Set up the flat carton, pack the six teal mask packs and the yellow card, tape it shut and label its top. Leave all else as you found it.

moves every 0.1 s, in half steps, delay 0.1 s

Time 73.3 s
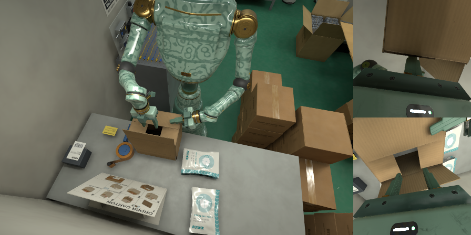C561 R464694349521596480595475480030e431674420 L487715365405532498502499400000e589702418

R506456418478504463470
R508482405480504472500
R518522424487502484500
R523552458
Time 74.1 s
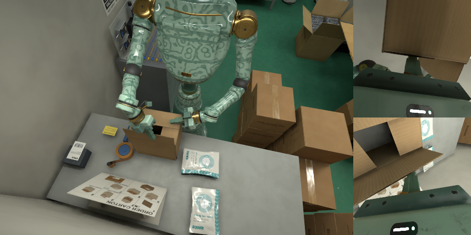C561 R469697335540586467587453482000e438676418 L487715365405532498502499400000e589702418

R514514540
R515520538501500499500
R514532540e504534535 L501512501
R514548537
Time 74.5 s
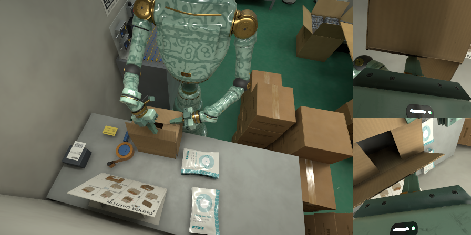C561 R471698343540585466586453482000e436682425 L487716365405533498502499400000e589702418

R512566530
R511578520
R507566516
R506568517
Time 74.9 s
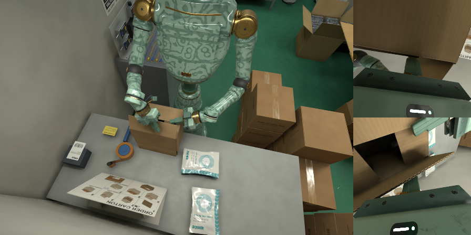C561 R473707349539585464586452482000e437690433 L487716366406533499501500400000e589701418

R504564510
R504540501
hold
hold
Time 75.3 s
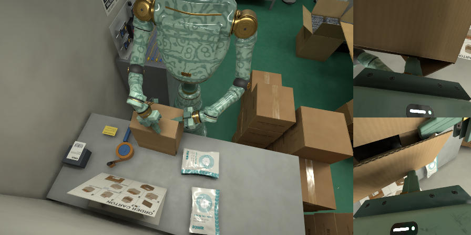C561 R473713349540585465586452482000e438691435 L487716366406533499501500400000e589701418

hold
hold
hold
R500520503 L501502499
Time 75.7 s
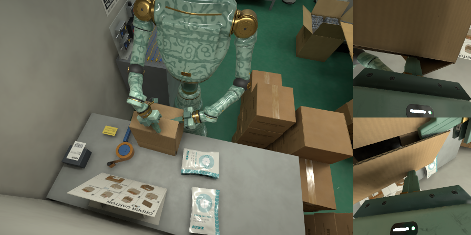C561 R473713350540585465586452483000e438691435 L487716366406533499501500400000e589701418

L507494501
R501516504 L531484506
R501510504 L559476512
R501482499 L583472516
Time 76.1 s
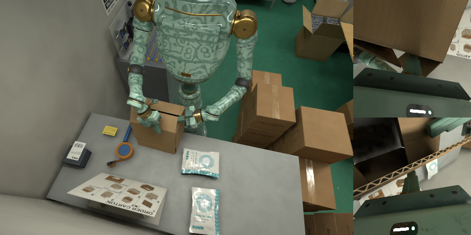C561 R473715350540585467586453482000e438692435 L493713367406534498502500400000e595701419

R500460497 L589474511500502500540
R489440500 L567502488501510504540
R472432505e476480484 L537536466503518511540
R442450521e460488505 L513558465503526517523
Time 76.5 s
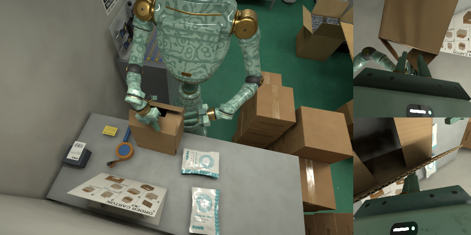C561 R472705350540586467586453482000e436689433 L507712366406533502498500400040e606697420

R418474536501502499500e445494529 L500566475501530518500
R403488544503502494500e436496543 L489568486501530518500
R402492546504500490500e437494545 L482564493501524516500
R402498543506496486500e443492545 L486542497500514508500
